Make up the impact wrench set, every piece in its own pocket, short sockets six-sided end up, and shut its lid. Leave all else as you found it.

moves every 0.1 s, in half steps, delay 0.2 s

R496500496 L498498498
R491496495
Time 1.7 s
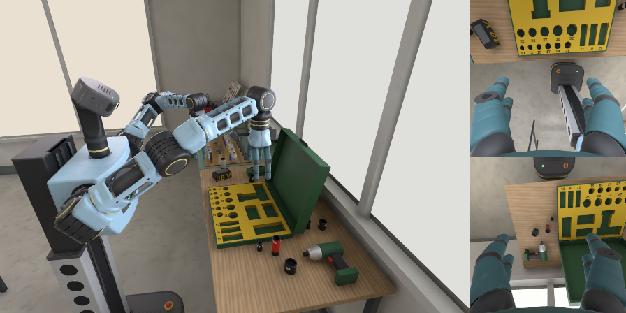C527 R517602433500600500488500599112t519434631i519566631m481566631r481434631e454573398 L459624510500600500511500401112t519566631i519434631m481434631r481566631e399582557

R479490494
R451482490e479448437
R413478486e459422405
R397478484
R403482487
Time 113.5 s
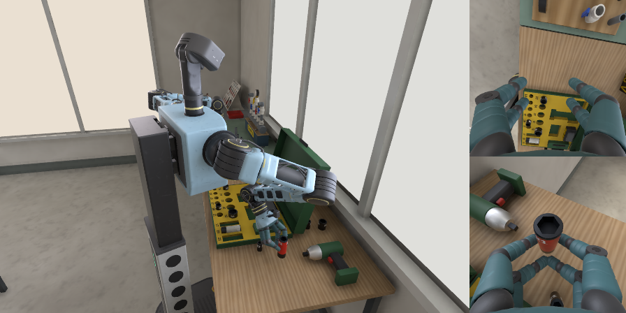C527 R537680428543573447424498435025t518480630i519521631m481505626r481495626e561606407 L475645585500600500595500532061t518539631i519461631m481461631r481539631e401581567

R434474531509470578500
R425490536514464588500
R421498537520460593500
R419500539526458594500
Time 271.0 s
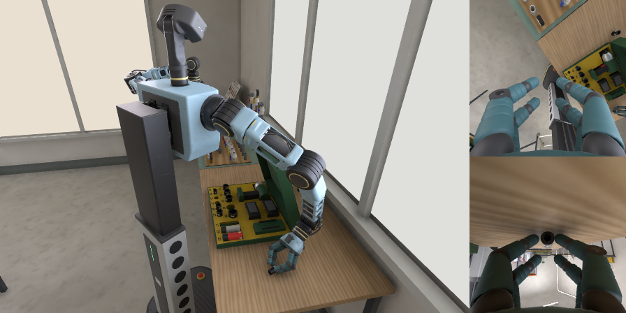C527 R534697415436562455557500418021t518480630i519517629m481517630r481483630e549595413 L447595581500600500590500457024t519520631i519480631m481480631r481520631e373561581

Rt500505500i500498500m500498500r500502500
Rt500504498i500494498m500493498r500506498
Rt500507496i500485494m500486495r500512495
Rt500513494i500477489m500479490r500520490
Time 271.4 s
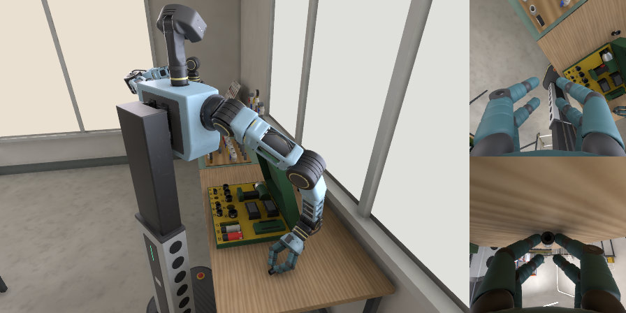C527 R534697415436562455557500418017t518484631i519517631m481515630r481486630e549595413 L447595581500600500590500457024t519520631i519480631m481480631r481520631e373561581

Ri500479490m500484492r500516492
Rt500514495i500478490m500488494r500512494
hold
hold
R498486498
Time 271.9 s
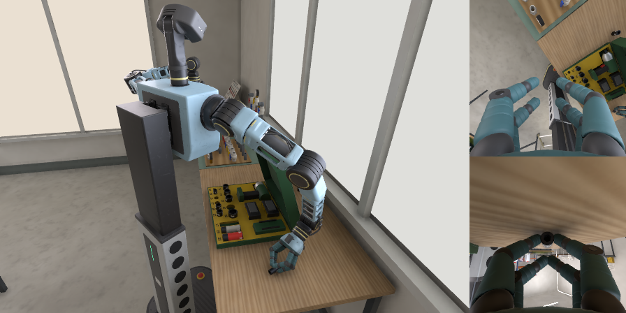C527 R534697415436562455557500418014t518485630i519515630m481506627r481494627e549595413 L447595581500600500590500457024t519520631i519480631m481480631r481520631e373561581

R498470498
R498456498
R498448500
R498448500
R498452500
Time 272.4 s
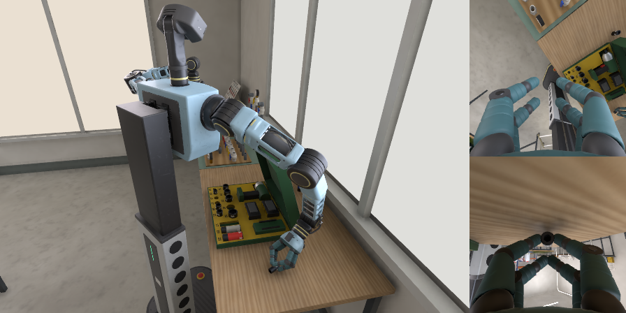C527 R534693415436562455557500418014t518485630i519515630m481506627r481494627e550591410 L447595581500600500590500457024t519520631i519480631m481480631r481520631e373561581

R500466500
hold
hold
hold
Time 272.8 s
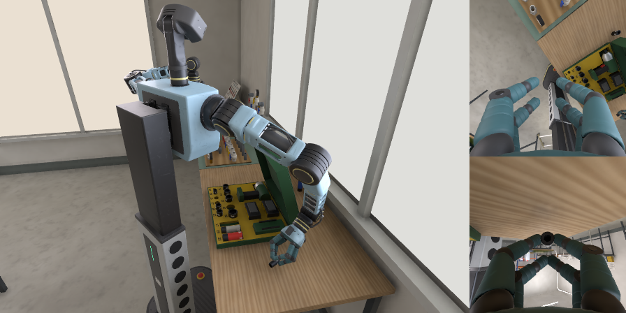C527 R534687415436562455557500418014t518485630i519515630m481506627r481494627e550586407 L447595581500600500590500457024t519520631i519480631m481480631r481520631e373561581

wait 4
R496500500
hold
hold
hold
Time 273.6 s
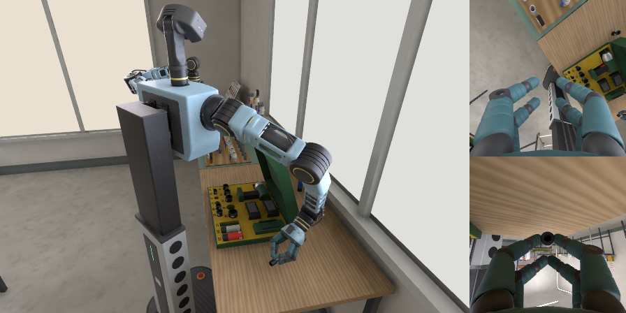C527 R534686415436562455557500418014t518485630i519515630m481506627r481494627e550586407 L447595581500600500590500457024t519520631i519480631m481480631r481520631e373561581

hold
R498476500
R498454500
R498442500506496503500
R494444499515492506500
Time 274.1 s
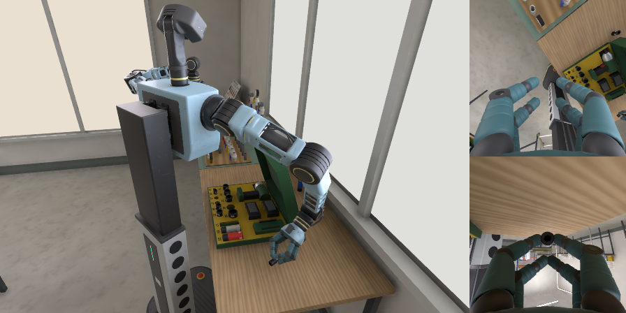C527 R534684415436562455557500418014t518485630i519515630m481506627r481494627e550584405 L447595581500600500590500457024t519520631i519480631m481480631r481520631e373561581

R490462501531482512500
R484478502548472518500
R481496504562460521500
R477506503572454522500
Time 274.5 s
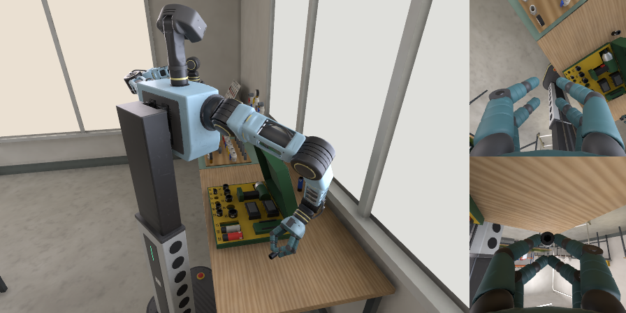C527 R533677415436565458563512423014t518485630i519515630m481506627r481494627e549578400 L447595581500600500590500457024t519520631i519480631m481480631r481520631e373561581

R477512503576450521500
R477514503578448519500
R477516503579446517500
R477516503579444515500
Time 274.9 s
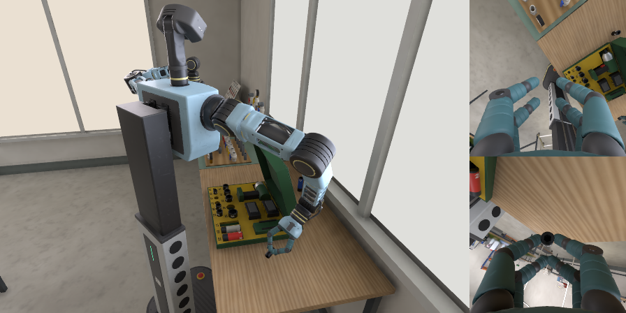C527 R530679416438572468576545452014t518485630i519515630m481506627r481494627e547574397 L447595581500600500590500457024t519520631i519480631m481480631r481520631e373561581

R475516503577442513500
R475516503577442509500
R475516503576440507500
R477516503576440505500
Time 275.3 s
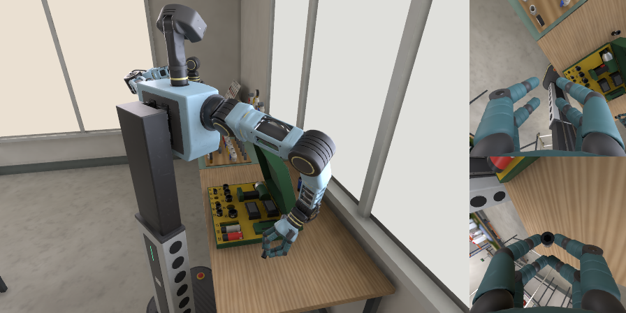C527 R527682417440578481579561498014t518485630i519515630m481506627r481494627e546572394 L447595581500600500590500457024t519520631i519480631m481480631r481520631e373561581

R475516503576438501500
R477518503575438498500
R475518503575436494500
R477518503573436492500
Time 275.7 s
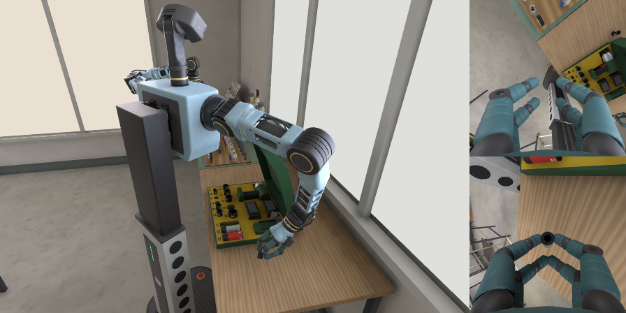C527 R523684418443582494571553546014t518485630i519515630m481506627r481494627e544569393 L447595581500600500590500457024t519520631i519480631m481480631r481520631e373561581

R477518503572436490500
R477520503570438488500
R479522504562444487500
R482526500550454488500
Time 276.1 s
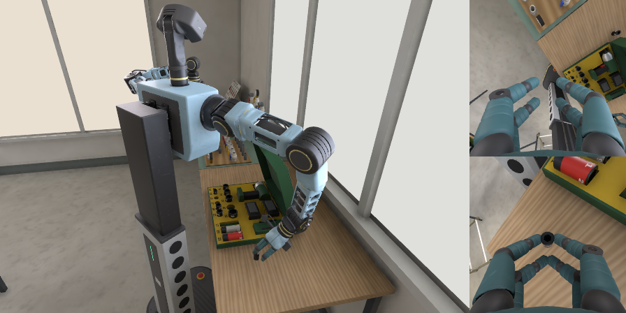C527 R520687420446584507550525582014t518485630i519515630m481506627r481494627e544569392 L447595581500600500590500457024t519520631i519480631m481480631r481520631e373561581

R490534501533470492500
R494542499
R496536500508492497500
hold
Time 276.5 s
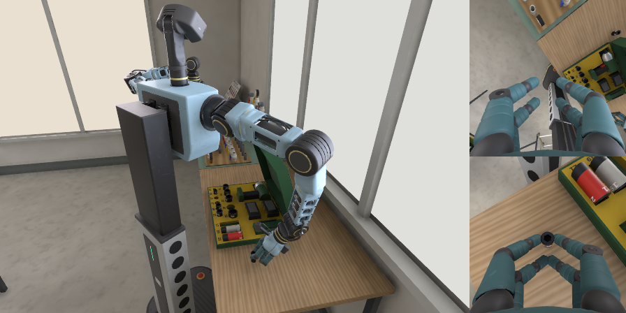C527 R518692420448584515534504594014t518485630i519515630m481506627r481494627e544572393 L447595581500600500590500457024t519520631i519480631m481480631r481520631e373561581

hold
hold
hold
hold
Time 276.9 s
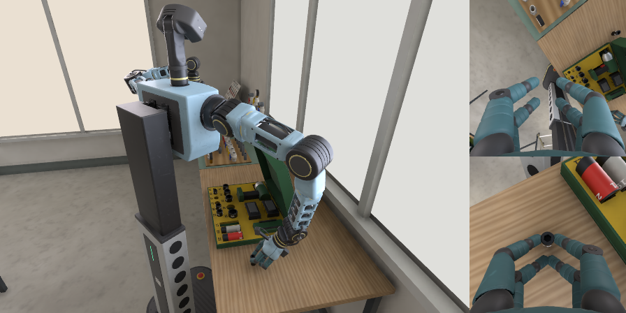C527 R518695420448584516532502595014t518485630i519515630m481506627r481494627e544575394 L447595581500600500590500457024t519520631i519480631m481480631r481520631e373561581

R498502500
R500506500
R500510500502500498500
R500512500
R500512500
R498510500
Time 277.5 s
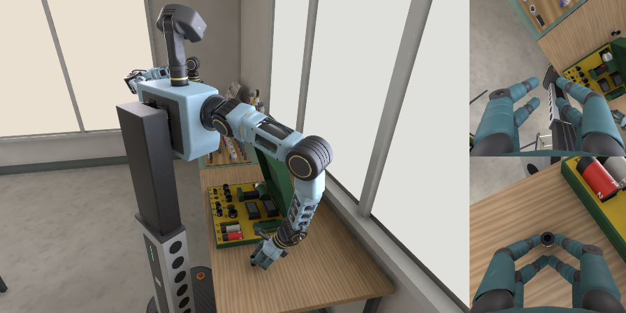C527 R518696420449584516532502595014t518485630i519515630m481506627r481494627e544576394 L447595581500600500590500457024t519520631i519480631m481480631r481520631e373561581

R498508500
R498498500
R498498500
hold
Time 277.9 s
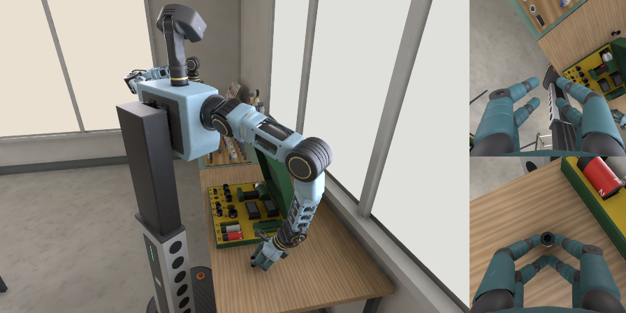C527 R518697420449584516532501595014t518485630i519515630m481506627r481494627e545576394 L447595581500600500590500457024t519520631i519480631m481480631r481520631e373561581

hold
hold
Rt501512495i500477489
Rt500509497i500483493m500491496r500509496
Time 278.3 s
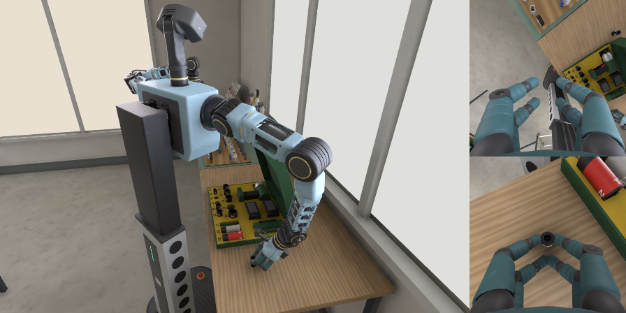C527 R518697420449584516532501595014t518485630i519515630m481506627r481494627e545576394 L447595581500600500590500457024t519520631i519480631m481480631r481520631e373561581

Rt500503499i500494498m500497499r500503499
Rt500499500i500501500m500501500r500499500
Rt500497500i500503500m500503500r500497500
Ri500503500m500503500r500497500
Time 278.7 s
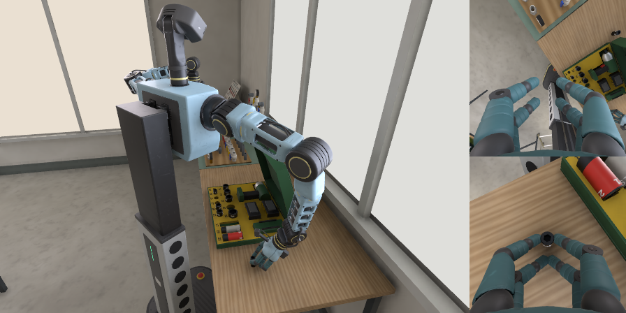C527 R518697420449584516532501595016t518483631i519516630m481507628r481493628e545576394 L447595581500600500590500457024t519520631i519480631m481480631r481520631e373561581

hold
hold
Rm500505501r500495501
Ri500501500m500508502r500492502
